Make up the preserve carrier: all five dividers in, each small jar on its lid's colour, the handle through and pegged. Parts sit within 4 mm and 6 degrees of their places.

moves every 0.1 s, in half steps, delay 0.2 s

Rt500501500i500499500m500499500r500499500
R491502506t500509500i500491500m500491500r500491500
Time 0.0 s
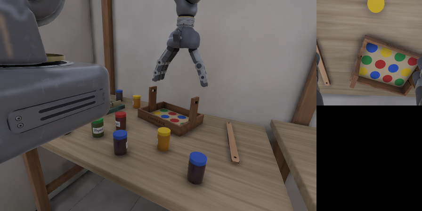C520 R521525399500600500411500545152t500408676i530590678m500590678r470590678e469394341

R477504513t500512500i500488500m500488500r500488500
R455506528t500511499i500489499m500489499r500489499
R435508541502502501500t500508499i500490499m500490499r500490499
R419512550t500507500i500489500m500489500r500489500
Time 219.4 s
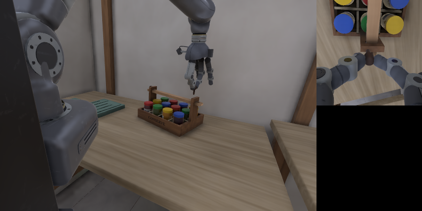C520 R542535424506600507568491572010t500483675i530594676m500516678r470596676e456432379

hold
hold
R497500501500500500500
hold
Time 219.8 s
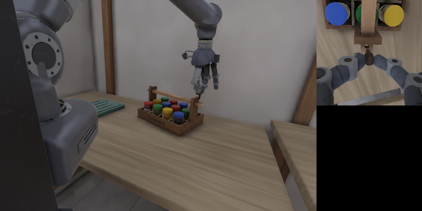C520 R548539421507600507568490572010t500483675i530594676m500516678r470596676e460434380

R501508503499500502500
R499514504498500503500
R499516504
R500514500
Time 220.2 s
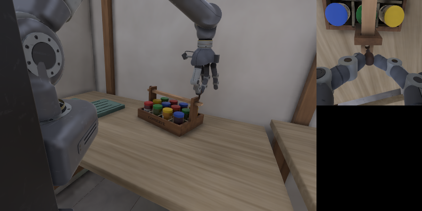C520 R548540422506600507569491572010t500483675i530594676m500516678r470596676e460435380

R499512497
R501514498
R500518500
R500522500
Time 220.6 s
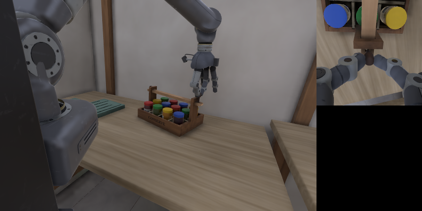C520 R548543422505600506569492572010t500483675i530594676m500516678r470596676e461436382

R499528502
R499534502
R499532502
R499526502
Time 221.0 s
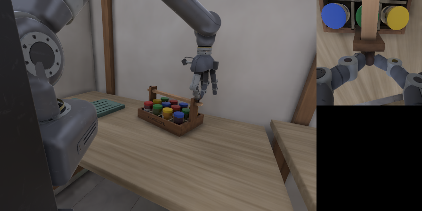C520 R548547422505600506569492572009t500483675i530594676m500516678r470596676e462437383

R499522502
R499522502
R499522502
hold
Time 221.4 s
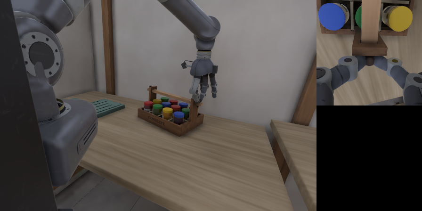C520 R548550422506600506569492572009t500483675i530594676m500516677r470596676e463438384

R499514502
R499506502e494506508
R499504502e494506508
R499506502498500499500e498504503
Re501502503
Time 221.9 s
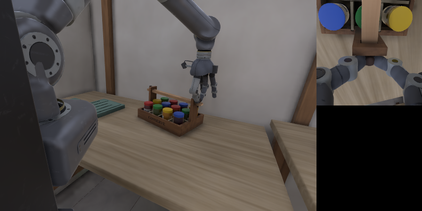C520 R548550422505600506569492572009t500483675i530594676m500516677r470596676e462439384

hold
hold
R500500500
hold
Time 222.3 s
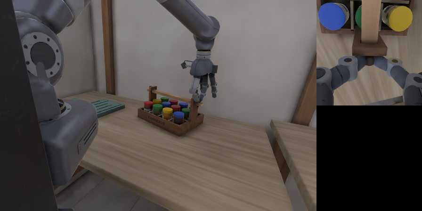C520 R548550422506600506568492572009t500483675i530594676m500516677r470596676e462439384

hold
hold
R499504502500496500500t500515494m500476489
R499506502500494500500t500504499m500494498
R499506502500496500500t500499500m500501500
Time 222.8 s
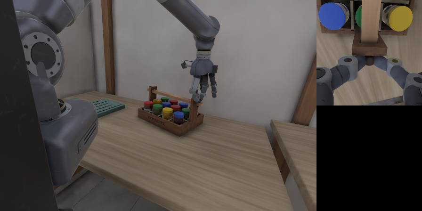C520 R548550422506600506568492572009t500483675i530594676m500516677r470596676e462439384

Rt500497500m500502500
Rt500496500m500503500
R500500500t500495500i500504498m500505500r500504498
R498482499t500484500i500515493m500514500r500515491
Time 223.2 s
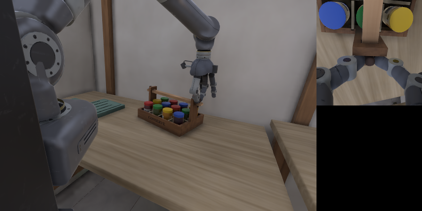C520 R548550422506600506566492574013t500482675i530594676m500518678r470596676e462438384

R497462498t500473500i500522488m500521500r500520487
R487440487t500467499i500520488m500522500r500520487
R474426471t500479499i500516489r500514490
R458424455499502502500t500493500i500510492r500509493
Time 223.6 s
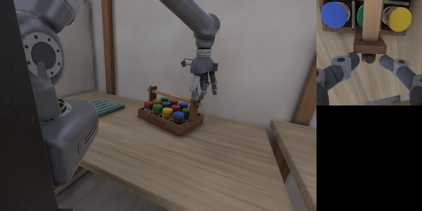C520 R548546422506600506566492574039t500468675i530607670m500530678r470608669e461437383

R447428443499504502500t500501501r500504496
R443434438t500503501i500503497r500505496
R444444439499502502500i500502498
R457464452499502502500
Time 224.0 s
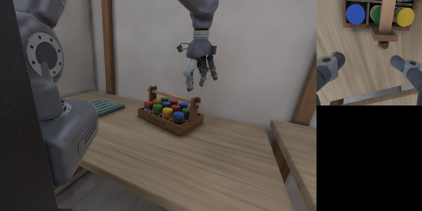C520 R540530413506600506567491573071t500450675i530623659m500545678r470621661e452425370

R472486470t500501500r500501499
R487498487
R495500497497502501500
R500500500
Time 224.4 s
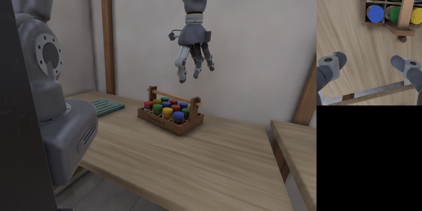C520 R530522402506600507568491573070t500452676i530624657m500545678r470625657e445416354

hold
hold
hold
hold
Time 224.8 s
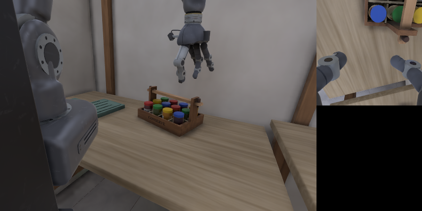C520 R530522402506600506569492572070t500452676i530624657m500545678r470624657e445416354

hold
hold
hold
hold
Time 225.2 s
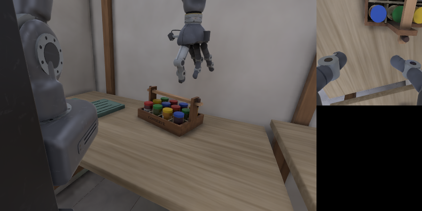C520 R530522402506600506569492572070t500452676i530624657m500545678r470624657e445416354

hold
hold
hold
hold
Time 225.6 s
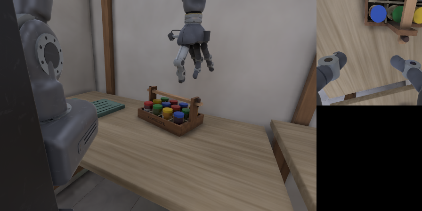C520 R530522402506600506569492572070t500452676i530624657m500545678r470624657e445416354

done
